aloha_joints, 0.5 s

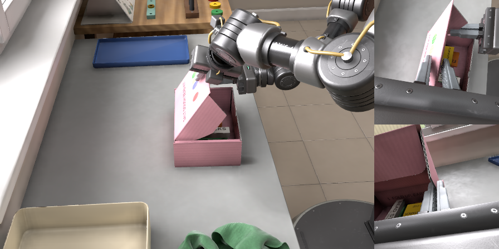R joints -2 -1 -45 69 48 14 14, 503 -94 109, 100 -2 -4, -2 -100 2, 4. L joints 45 26 -64 90 -49 -19 26, 527 26 184, 21 -65 -73, -95 2 -30, 21. Torso joints 926. Base. Camera 629 1055 775, -4 -82 -58, -100 7 -3
[0.779, 0.452, -1.114, 1.579, -0.851, -0.330, 0.448, 0.19, -0.031, -0.021, -0.790, 1.200, 0.846, 0.240, 0.239, 0.04, 0.926, 0.000, 0.000, 0.000]

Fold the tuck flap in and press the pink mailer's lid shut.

[0.777, 0.446, -1.117, 1.565, -0.847, -0.326, 0.440, 0.18, -0.032, -0.017, -0.786, 1.214, 0.834, 0.211, 0.244, 0.22, 0.926, 0.000, 0.000, 0.000]
